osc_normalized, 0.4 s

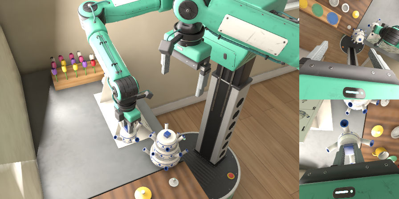R 559 -39 1049, 0 0 -100, 9 100 0, 23. L 542 180 1419, 1 -1 -100, 0 -100 1, 110. Base. Camera 980 517 1862, -50 -52 -69, -73 68 2

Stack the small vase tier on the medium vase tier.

[-0.487, 0.297, 0.053, -0.001, 0.006, 0.117, 0.99, -0.001, 0.002, 0.000, 0.000, 0.000, 0.000, -1.00, 0.000, 0.000, 0.000]
